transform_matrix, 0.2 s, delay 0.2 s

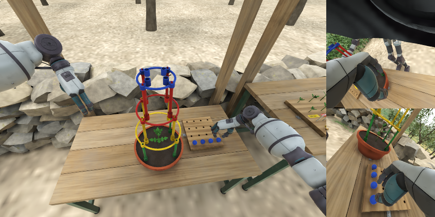R 657 -359 129, -1 1 -100, 20 98 1, 32, tips 21 32 153, 33 85 155, 9 84 155. L 546 393 483, -2 -1 -100, 60 80 -2, 56, tips 22 -19 153, 33 -96 154, 9 -96 154. Head 3 46. Camera 136 4 909, 70 4 -72, 5 -100 0
right matrix: -0.980 0.200 -0.007 0.657 0.200 0.980 0.015 -0.359 0.010 0.013 -1.000 0.129; gripper: 0.032; thumb: 0.021 0.032 0.153; index: 0.033 0.085 0.155; middle: 0.009 0.084 0.155
left matrix: -0.803 0.595 -0.018 0.546 0.596 0.803 -0.011 0.393 0.008 -0.019 -1.000 0.483; gripper: 0.056; thumb: 0.022 -0.019 0.153; index: 0.033 -0.096 0.154; middle: 0.009 -0.096 0.154
head: 0.051 0.800

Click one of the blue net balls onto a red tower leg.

right matrix: -0.979 0.202 -0.001 0.664 0.202 0.979 0.007 -0.375 0.003 0.007 -1.000 0.104; gripper: 0.033; thumb: 0.022 0.032 0.153; index: 0.033 0.084 0.155; middle: 0.009 0.084 0.154
left matrix: -0.803 0.595 -0.018 0.546 0.596 0.803 -0.012 0.393 0.008 -0.020 -1.000 0.482; thumb: 0.022 -0.020 0.153; index: 0.033 -0.096 0.155
